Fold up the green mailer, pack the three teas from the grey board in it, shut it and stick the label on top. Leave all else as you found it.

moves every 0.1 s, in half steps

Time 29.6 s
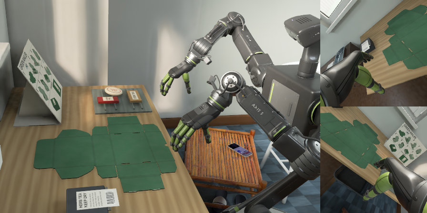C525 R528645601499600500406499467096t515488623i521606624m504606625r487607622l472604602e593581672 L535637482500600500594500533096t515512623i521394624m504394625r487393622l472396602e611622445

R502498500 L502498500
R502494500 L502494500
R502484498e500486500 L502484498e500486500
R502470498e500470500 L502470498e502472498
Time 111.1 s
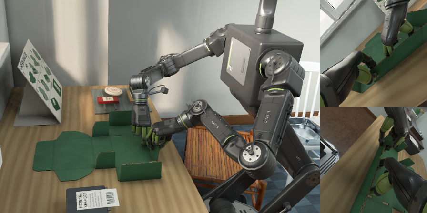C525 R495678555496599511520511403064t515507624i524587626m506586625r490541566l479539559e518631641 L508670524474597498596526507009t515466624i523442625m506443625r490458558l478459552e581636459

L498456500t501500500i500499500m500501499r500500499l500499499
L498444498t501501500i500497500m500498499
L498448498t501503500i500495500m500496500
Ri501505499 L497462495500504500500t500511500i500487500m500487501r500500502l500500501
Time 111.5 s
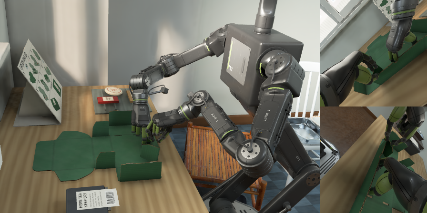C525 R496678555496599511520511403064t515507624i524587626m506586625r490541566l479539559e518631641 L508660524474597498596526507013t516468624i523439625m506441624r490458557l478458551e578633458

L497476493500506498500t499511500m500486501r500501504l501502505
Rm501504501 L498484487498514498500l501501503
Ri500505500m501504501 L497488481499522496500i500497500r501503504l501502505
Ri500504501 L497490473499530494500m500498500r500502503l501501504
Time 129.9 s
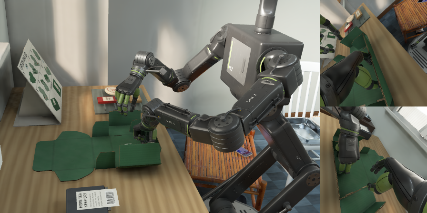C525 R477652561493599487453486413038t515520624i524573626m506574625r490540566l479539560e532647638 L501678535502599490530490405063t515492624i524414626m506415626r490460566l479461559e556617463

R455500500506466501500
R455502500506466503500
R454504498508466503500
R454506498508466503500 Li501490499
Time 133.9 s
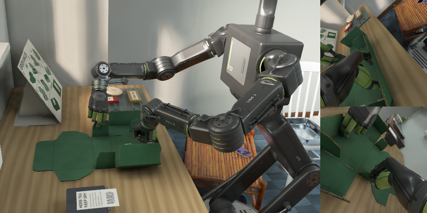C525 R451670560486599497523500403000t515539624i522551625m506551625r490540564l479539558e512626620 L501679535503599490530490405063t515492624i524414626m506414625r490460566l479461559e556617463

Rt506538477r500500497l501500497
Rt506538477i496479489m498480487r500500497 Lm501496502
Rl500500498
Rr500500497l500500498
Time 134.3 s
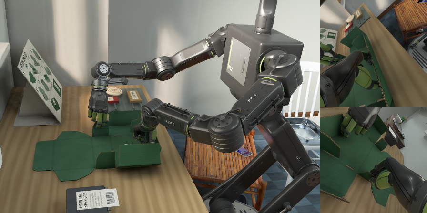C525 R451670560486599496524500403000t515539623i524551625m506551625r490540561l479539555e512626620 L501679535503599490530490405063t515492624i524414626m506414625r490460566l479461559e556617463

R500498502500500502500
R511492504499500508500m499481488r500501497l500501498
R526486505497500518500 Li499493500
R537484507494500523500 Li498493500
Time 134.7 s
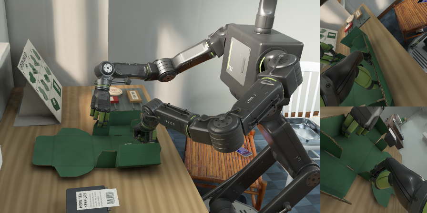C525 R452669560482598496523500403000t515539623i524551625m506551625r490540558l479540553e515631624 L501679535502599490530490405063t515492624i524414626m506414625r490460566l479461559e556617463

R543486510494500523500r500501498l500501499 Lm500495501
R547490512494500521500
R549496511494498521500
R549504511494498521500r499502499l500501499
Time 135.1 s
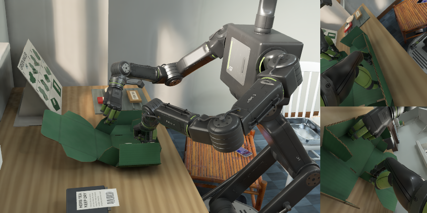C525 R460666562461592491524500403000t514539623i524551625m505550624r490542556l478541552e524639636 L502678535503599490529490405063t515492624i524414626m507414625r490460566l479461559e556617463

R549510511494500521500
R549514511495500519500
R547520510495500519500
R543528510495500519500t508539477m499483490
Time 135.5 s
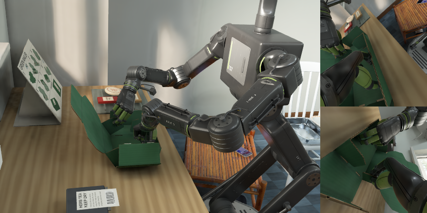C525 R467668563447584487523500403000t514539623i524550625m505550624r490543556l478542551e534646645 L502679535503599490529490405063t515492624i524414626m507414625r490460566l479461559e556617463

R539532509495498519500
R527526507498498512500 Li498493499
R513516504499500504500
R506510501500500498500
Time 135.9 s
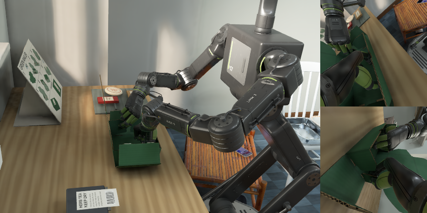C525 R472671565436575484524500403000t513539623i524550625m506550624r490543556l478542551e542649650 L502679535503599490530490405064t515492624i524413625m506414625r490460566l479461559e556617463

Li498494500
hold
L504530491t500495500i499501501m500500502
L503514492t500494500i500505501m500504501
Rt509540476m499483491 L501492494i500506501m500505501
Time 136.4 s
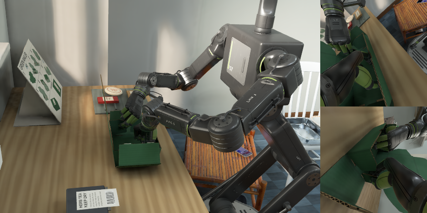C525 R473671565436575484524500403000t513539623i524550625m506550624r490543556l478542551e542649650 L502678535503599489529489405060t515489624i524414625m506414625r490460566l479461559e556617463

L497468495t500495500i500505500m500505500
R506508501 L492444499i500505500m500505500
L492434499t500496501i500505500m500505500
L492430499t500493499m500505499
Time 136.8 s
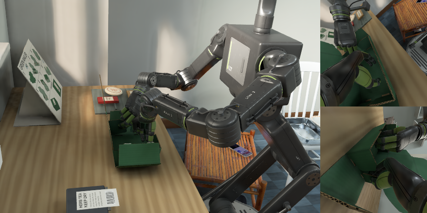C525 R473671565436575484524500403000t513539623i524550625m505550624r490543556l478542551e542649651 L500671534504599486530485406050t515484624i524420626m506420625r490460566l479461559e554612462

L489420494t500499500m500503500
Rt510540476i494479488 L484408489
L482414485e489454496
L483432481
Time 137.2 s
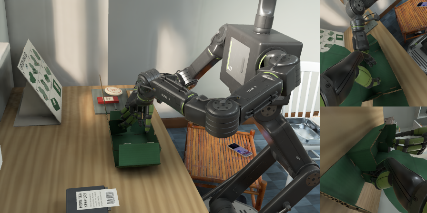C525 R473671565436575484524500403000t513539623i523550625m505550624r490543556l478542551e542649651 L497651532504599485530485406044t515482624i524424626m506424625r490460566l479461559e551603461

L489460470504500501500
L497486459511500504500
L504500444521500506500
L510502433527502509500
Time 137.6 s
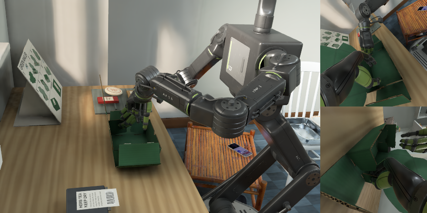C525 R473671565436575484524500403000t513539623i523550625m505550624r490543556l478542551e542649651 L495646524502600494530494405044t515483624i524424626m506424626r490460566l479461559e557603456

L513502427531502510500
L515504428535502510500
L515506428535502510500
L515506429535502510500
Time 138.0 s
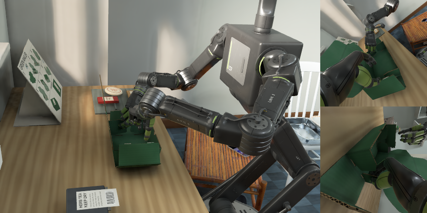C525 R473671565436575484524500403000t513539623i523550625m505550624r490543556l478542551e542649651 L497647510495599516528516405044t515483624i524424626m506424625r490460566l479461559e573609447

Rt511540476i495478488m499484491 L516506434535502510500
L516510436533502510500e543520489
L515520438533502510500e531520495
L515530442533500510500
